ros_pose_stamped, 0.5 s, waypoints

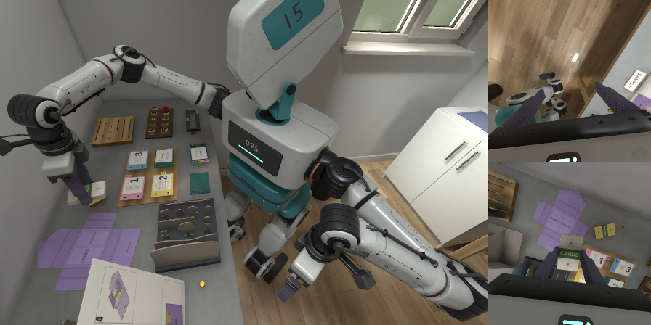R 542 -255 1031, 4 -1 -100, -43 -90 -1, 52. L 276 298 980, 0 0 -100, 100 0 0, 128. Base. Camera 538 283 1569, -54 -43 -72, -68 73 9
right_pose: {position: {x: 0.5417, y: -0.2547, z: 1.0305}, orientation: {x: 0.976, y: -0.218, z: 0.019, w: 0.002}}
right_gripper: {position: 0.0518}
left_pose: {position: {x: 0.2765, y: 0.2980, z: 0.9799}, orientation: {x: 0.707, y: 0.708, z: -0.002, w: 0.001}}
left_gripper: {position: 0.1280}
base: {forward: 0.0000, left: 0.0000, turn_left: 0.000}

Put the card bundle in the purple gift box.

right_pose: {position: {x: 0.5415, y: -0.2546, z: 1.0308}, orientation: {x: 0.976, y: -0.218, z: 0.019, w: 0.002}}
right_gripper: {position: 0.0480}
left_pose: {position: {x: 0.2763, y: 0.2980, z: 0.9800}, orientation: {x: 0.707, y: 0.708, z: -0.002, w: 0.002}}
base: {forward: 0.0094, left: -0.0001, turn_left: -0.029}
